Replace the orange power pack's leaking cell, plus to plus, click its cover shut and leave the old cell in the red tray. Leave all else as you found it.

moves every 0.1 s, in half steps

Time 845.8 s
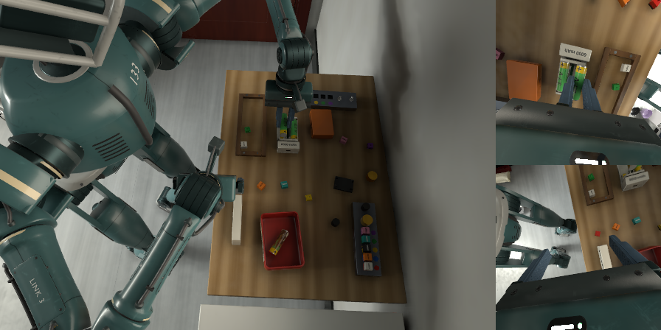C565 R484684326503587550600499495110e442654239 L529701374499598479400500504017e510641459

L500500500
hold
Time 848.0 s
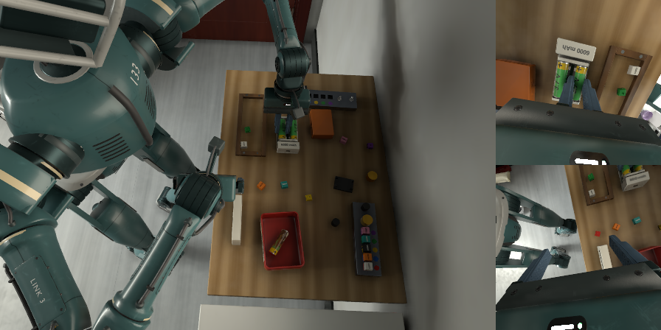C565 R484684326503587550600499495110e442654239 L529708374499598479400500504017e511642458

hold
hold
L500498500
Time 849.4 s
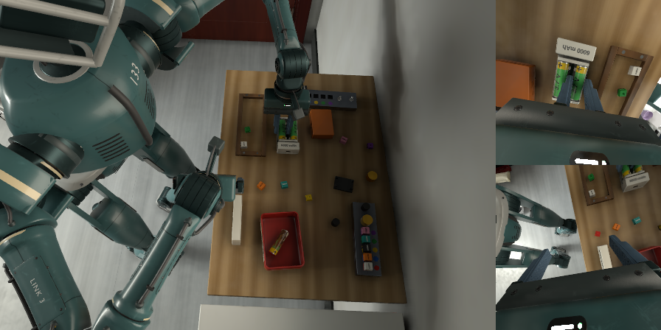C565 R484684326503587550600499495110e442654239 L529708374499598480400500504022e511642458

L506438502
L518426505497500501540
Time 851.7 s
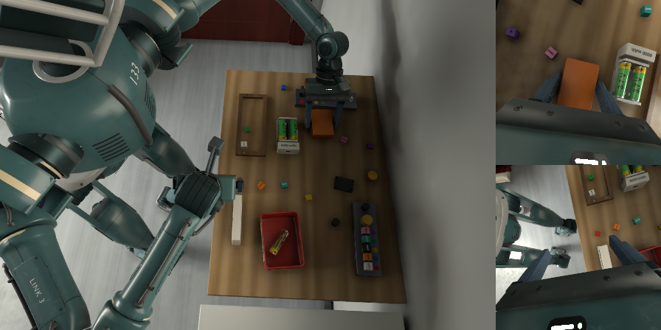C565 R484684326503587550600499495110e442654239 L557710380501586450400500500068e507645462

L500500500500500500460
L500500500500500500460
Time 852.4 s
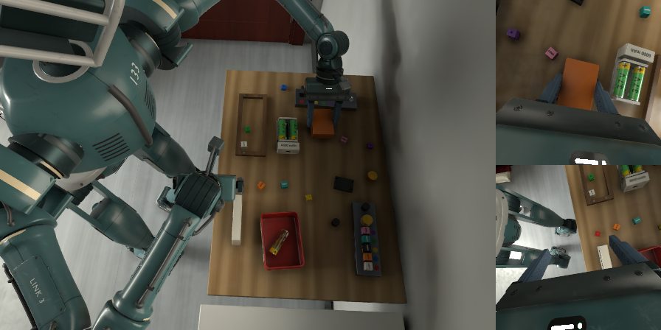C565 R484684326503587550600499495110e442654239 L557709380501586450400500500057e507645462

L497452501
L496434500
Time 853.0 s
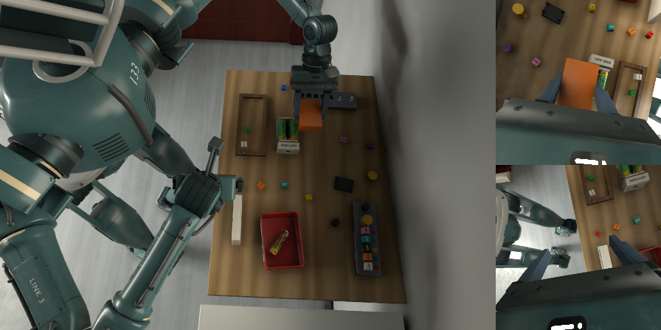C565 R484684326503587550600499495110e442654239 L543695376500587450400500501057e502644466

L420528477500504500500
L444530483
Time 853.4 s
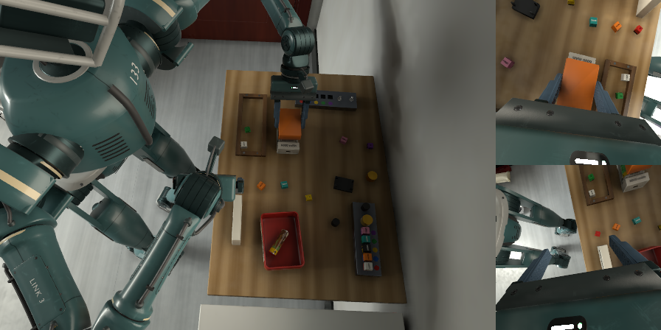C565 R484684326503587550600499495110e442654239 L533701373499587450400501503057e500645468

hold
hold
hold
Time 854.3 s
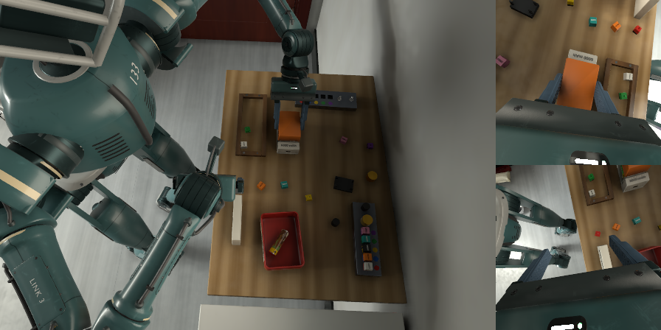C565 R484684326503587550600499495110e442654239 L533704374498582443400500503057e497646470

L500510493510500499500
L499514494514500500500
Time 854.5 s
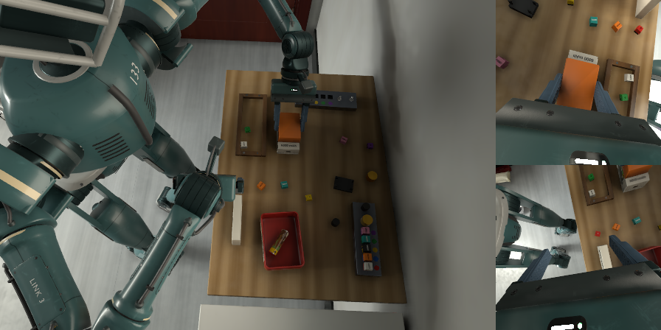C565 R484684326503587550600499495110e442654239 L533704373498582443400500503057e499646469

L499518497513500499500
L500522500
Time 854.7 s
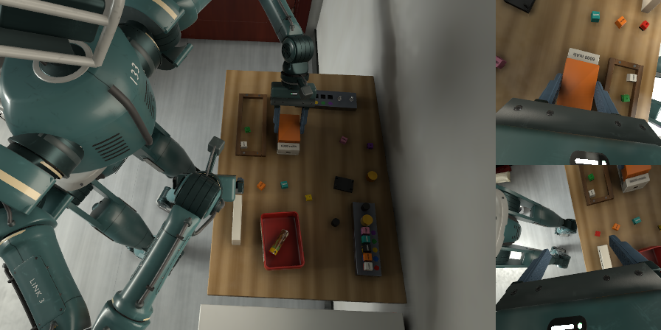C565 R484684326503587550600499495110e442654239 L533707372498586449400500504057e501646467

L500526500
L500526500
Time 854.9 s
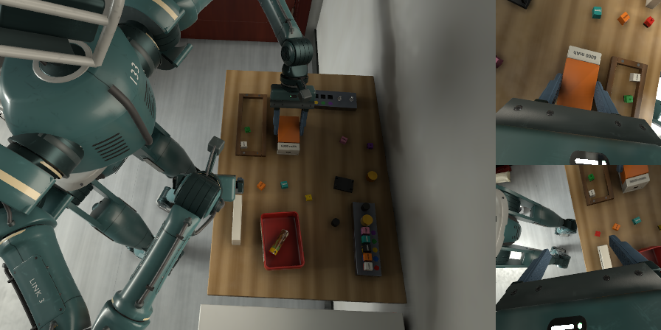C565 R484684326503587550600499495110e442654239 L533708372499586449400500504057e501646467

L499532502
L500536500503500502500
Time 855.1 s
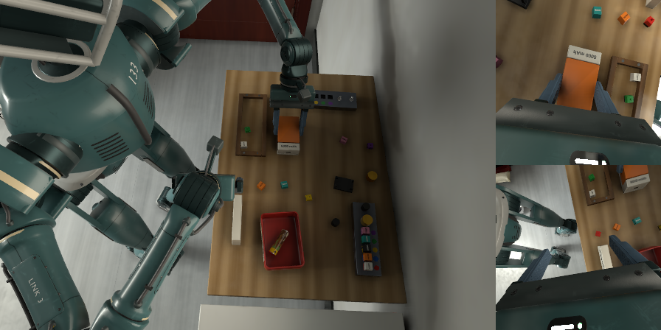C565 R484684326503587550600499495110e442654239 L533708372499586448400501504057e501646467

hold
L500532500
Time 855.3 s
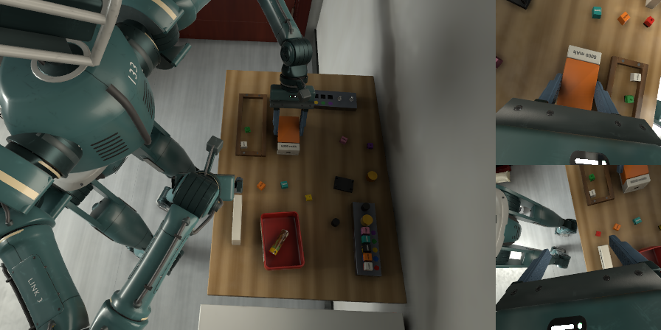C565 R484684326503587550600499495110e442654239 L533709372499586448400501504057e501646467

L499522502
L499510502
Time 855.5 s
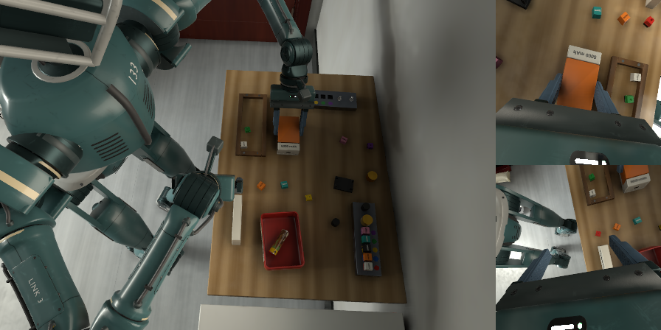C565 R484684326503587550600499495110e442654239 L533708372499586448400501504057e501646467

L499500502
L499490502
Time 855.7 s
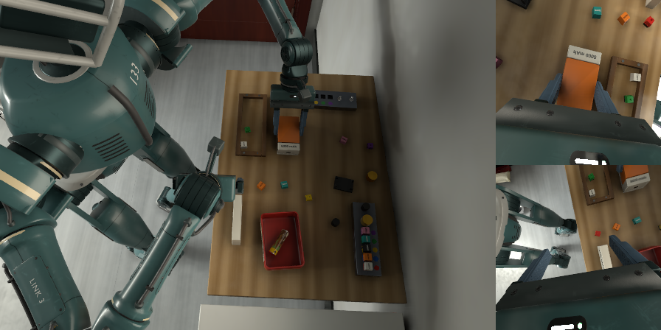C565 R484684326503587550600499495110e442654239 L533708372498586449400500504057e501646467

L500490500
L501492498
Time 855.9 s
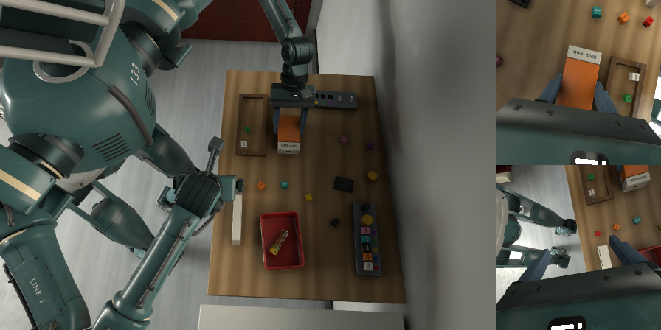C565 R484684326503587550600499495110e442654239 L533707372498587450400500504057e501646467

hold
hold
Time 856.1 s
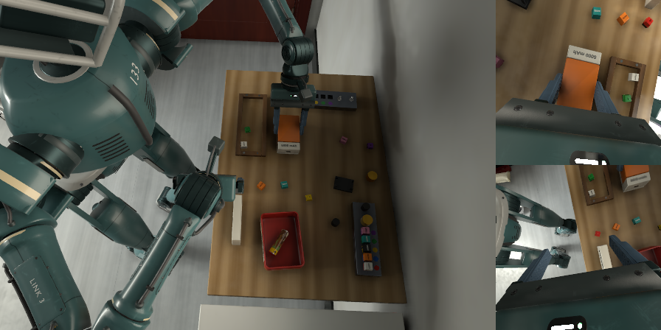C565 R484684326503587550600499495110e442654239 L533707372498587450400500504057e502646467

hold
hold
L500506500
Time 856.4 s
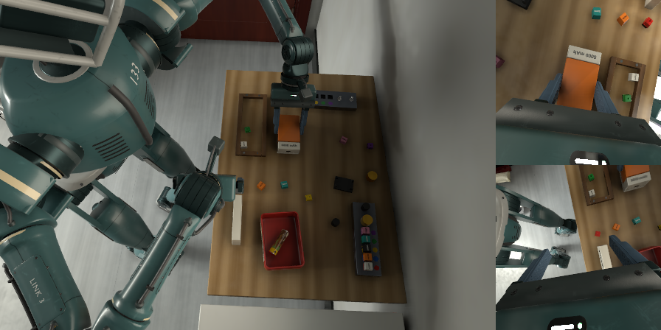C565 R484684326503587550600499495110e442654239 L533707372498587450400500504057e501646467

L500514500498500499513
L500512500
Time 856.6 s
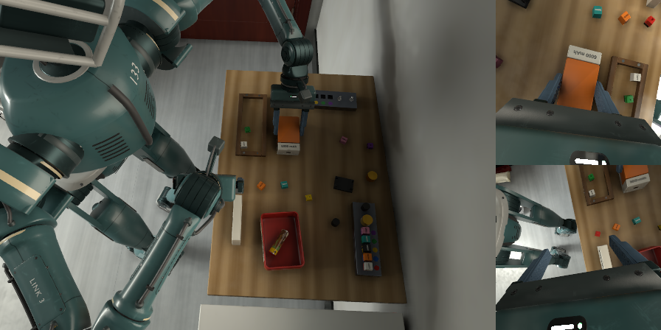C565 R484684326503587550600499495110e442654239 L533709372498586449400500504063e501646467

hold
hold
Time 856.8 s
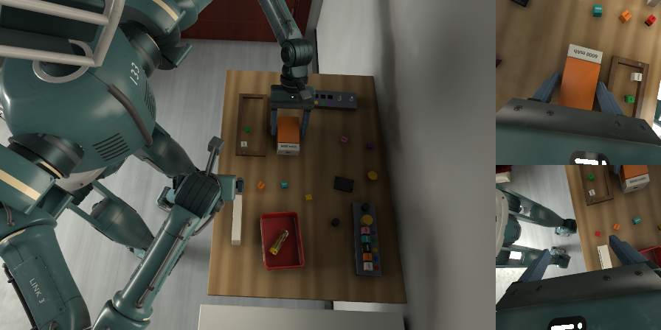C565 R484684326503587550600499495110e442654239 L533709372498586449400500504070e501646467

L500498500
L500480500
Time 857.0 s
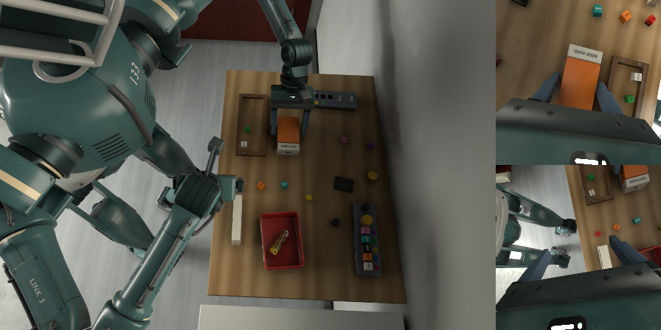C565 R484684326503587550600499495110e442654239 L533709372498586450400500504070e501646467

L499456502
L497428508
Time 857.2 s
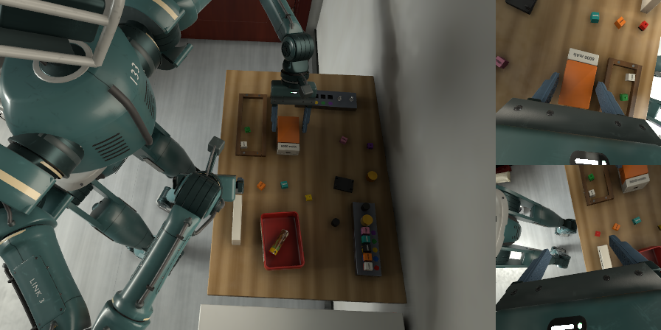C565 R484684326503587550600499495110e442654239 L533705373498586449400500503070e501646467

L494410517502500501540
L486410544
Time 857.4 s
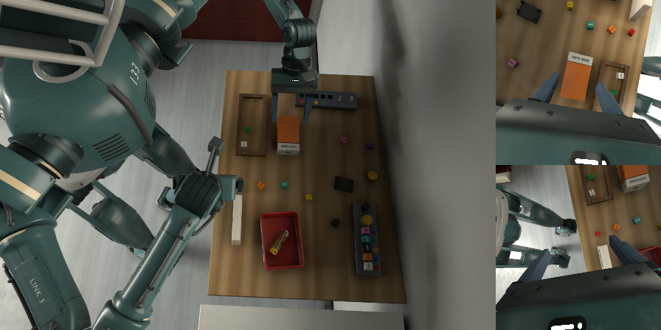C565 R484684326503587550600499495110e442654239 L532693375498586450400500503075e499645469

L478420564
L478442564
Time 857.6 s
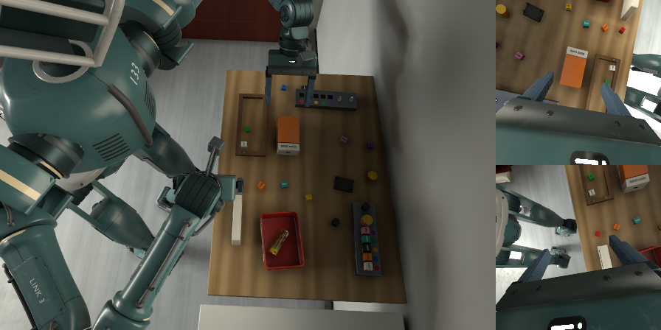C565 R484684326503587550600499495110e442654239 L530685382498586450400500503093e493645473

L484462547
L492484523e479510510
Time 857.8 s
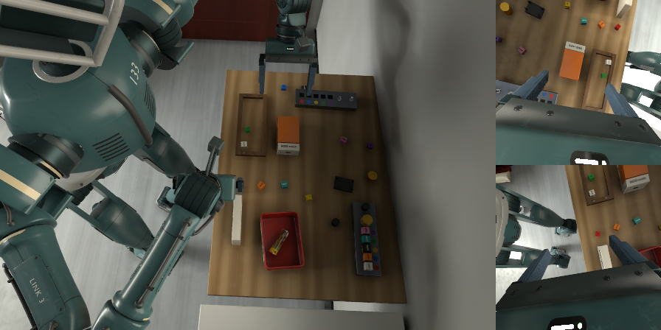C565 R484684326503587550600499495110e442654239 L529681387498586450400500503110e488646475

Le494508501
hold
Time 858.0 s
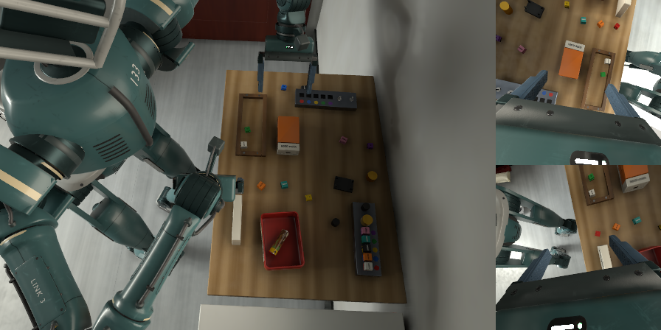C565 R484684326503587550600499495110e443655239 L528681387498586450400500503110e487647476

hold
hold
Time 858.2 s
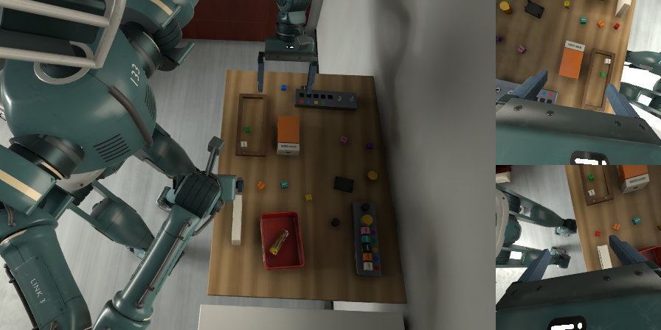C565 R484684326503587550600499495110e443654239 L529681387498586450400500503110e487647476

hold
hold
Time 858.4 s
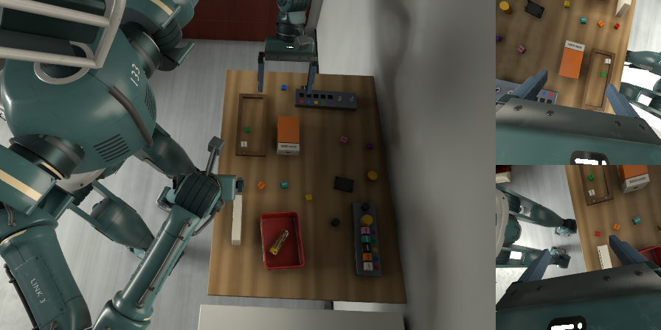C565 R484684326503587550600499495110e443654239 L529681387498586450400500503110e487647476

hold
hold
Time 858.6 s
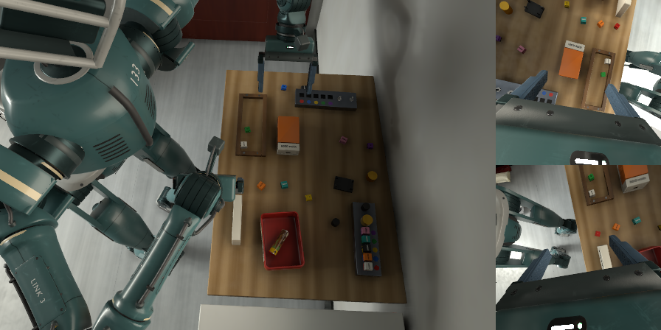C565 R484684326503587550600499495110e443654239 L529681387498586450400500503110e487647476

hold
hold
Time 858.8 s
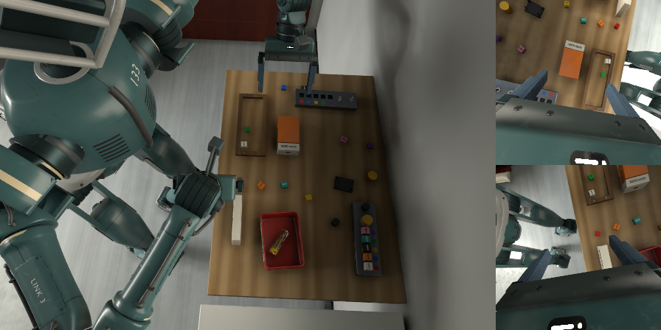C565 R484684326503587550600499495110e443654239 L529681387498586450400500503110e487647476

done
